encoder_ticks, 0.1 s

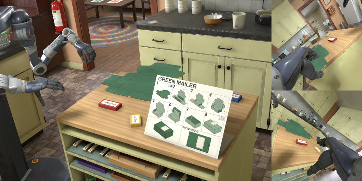R joints 102 54 -84 120 90 -51 -30, 435 -245 181, 41 28 -87, 71 50 50, 96, tips 15 -12 123, 21 106 124, 4 106 125, -13 107 122, -28 104 102. L joints 95 25 -58 114 76 -85 -45, 419 293 130, 34 -25 -90, -74 52 -43, 52, tips 15 -13 124, 21 -80 126, 4 -80 125, -12 -81 122, -27 -83 110. Torso joints 600. Base. Camera 1163 -1496 885, -22 86 -46, 98 20 -9
3208,2664,1096,3418,3066,1470,1711,96,15,-12,123,21,106,124,4,106,125,-13,107,122,-28,104,102,3128,2330,1392,3346,2910,1086,1539,52,15,-13,124,21,-80,126,4,-80,125,-12,-81,122,-27,-83,110,600,0,0,2048

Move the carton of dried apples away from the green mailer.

3202,2666,1095,3422,3056,1473,1723,96,15,-12,123,21,106,124,4,106,125,-13,107,122,-28,104,102,3128,2332,1394,3338,2915,1087,1533,52,15,-13,124,21,-80,126,4,-81,125,-12,-81,122,-27,-83,110,600,2,9,2043
